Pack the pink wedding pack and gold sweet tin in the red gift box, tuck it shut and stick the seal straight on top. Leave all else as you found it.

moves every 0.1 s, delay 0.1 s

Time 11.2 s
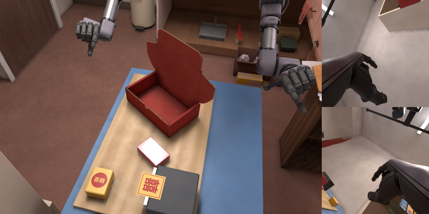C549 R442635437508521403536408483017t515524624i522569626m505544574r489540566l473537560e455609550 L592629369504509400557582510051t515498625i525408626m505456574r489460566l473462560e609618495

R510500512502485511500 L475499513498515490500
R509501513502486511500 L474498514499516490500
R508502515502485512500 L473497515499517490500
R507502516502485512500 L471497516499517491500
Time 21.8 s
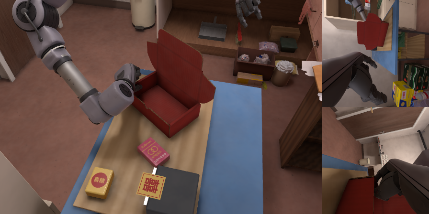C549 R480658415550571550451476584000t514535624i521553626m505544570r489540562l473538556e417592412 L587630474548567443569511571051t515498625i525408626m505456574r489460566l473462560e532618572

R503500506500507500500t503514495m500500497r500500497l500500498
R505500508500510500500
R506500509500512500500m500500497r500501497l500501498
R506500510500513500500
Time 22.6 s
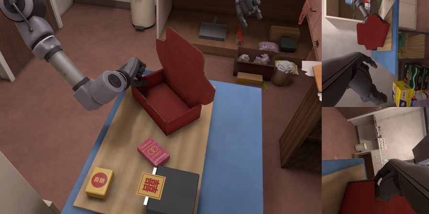C549 R486658422564571531481475595000t514534625i521552626m505544564r488542556l472539552e408586417 L587630474548567443569511571051t515498625i525408626m505456574r489460566l473462560e532618572

R508500510500512500500
R509500509500513499500
R509500509500513499500
R509500509500512500500
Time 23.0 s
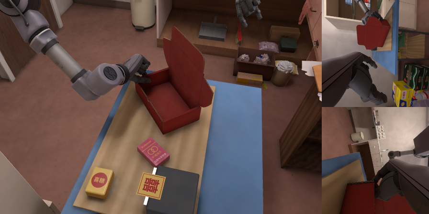C549 R490658425568571519499475597000t513534625i521552625m505545563r488542556l472540551e403584422 L587630474548567443569511571051t515498625i525408626m505456574r489460566l473462560e532618572

R510500509500513500500
R511500509500513500500t505515495i499489495r500501500
R511500509500513500500
R511500509500513499500
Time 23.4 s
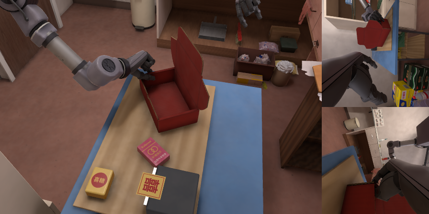C549 R494658429570571506518475595000t513534625i521552625m505545563r488543556l472540551e400584429 L587630474548567443569511571051t515498625i525408626m505456574r489460566l473462560e532618572

R511500508499512499500
R512500508499512500500
R513500507500513500500
R513500507500513500500
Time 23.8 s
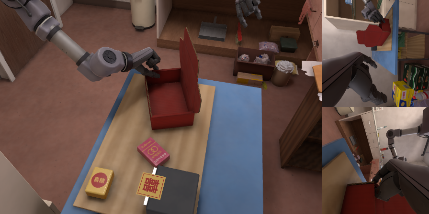C549 R499658431570571492535476590000t513534625i521552625m505545563r488543556l472540551e399586439 L587630474548567443569511571051t515498625i525408626m505456574r489460566l473462560e532618572

R512500506500513500500
R513499505500513500500t506515495
R513500505500512500500
R513500505500512499500
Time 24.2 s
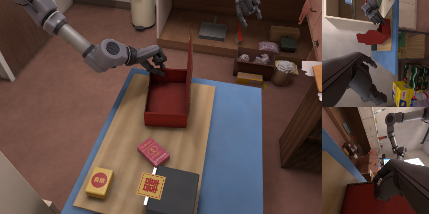C549 R504658433568571480550476583000t514534625i521552625m505545563r488543556l472540551e399588447 L587630474548567443569511571051t515498625i525408626m505456574r489460566l473462560e532618572

R513500504500513499500
R513500503500512500500
R513500502500513500500
R514500502500513500500
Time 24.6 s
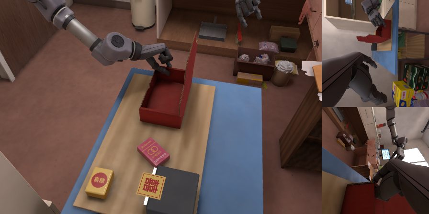C549 R509658434563571468564476573000t514534624i521552625m505545563r488543556l472540551e402592459 L587630474548567443569511571051t515498625i525408626m505456574r489460566l473462560e532618572

R512500503500511500500
R510500502500509500500
R506500500500506500500
R503500500t507516495
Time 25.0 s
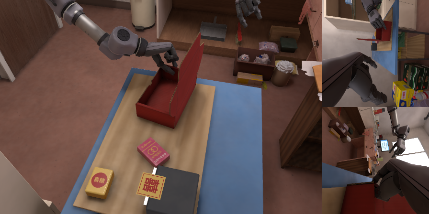C549 R514658435557571459575476562000t514534624i521552625m505545563r488543556l472540551e406594471 L587630474548567443569511571051t515498625i525408626m505456574r489460566l473462560e532618572

hold
hold
hold
B502501497
B506505488
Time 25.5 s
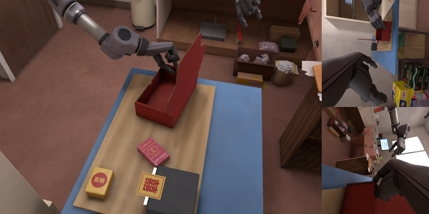C549 R514658435557571458575476561000t514534625i521552625m505545563r488543556l472540551e407595472 L587630474548567443570511571051t515498625i525408626m505456574r489460566l473462560e532618572

B512511476
B519517464
B526522452
B532526443
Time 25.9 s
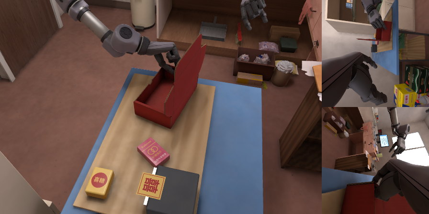C549 R516658434553571453581476554000t514534625i521552625m505545563r488543556l472540551e414595482 L593630466542567439576511564051t515498625i525408626m505456574r489460566l473462560e549618569

B536529435
B540531428
B542532424
B542532424
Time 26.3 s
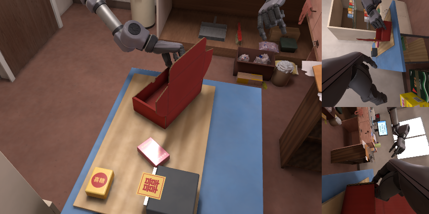C549 R522658431542571443590475535000t514534625i521552625m505545563r488543556l472540551e432595499 L604630445528567431588511546051t515498625i525408626m505456574r489460566l473462560e582618556

B541532425
B541532425
B538530432
B534527439
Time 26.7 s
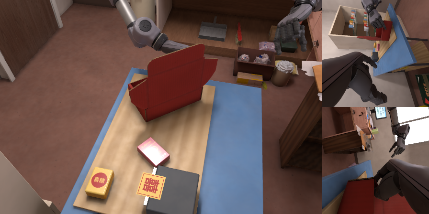C549 R527658427528571435596475514000t516534624i521553626m505545563r488543556l472540551e454595513 L610630422512567427596511526051t515498625i525408626m505456574r489460566l473462560e613618535

B528523448
B523519456
B517514468
B511509480
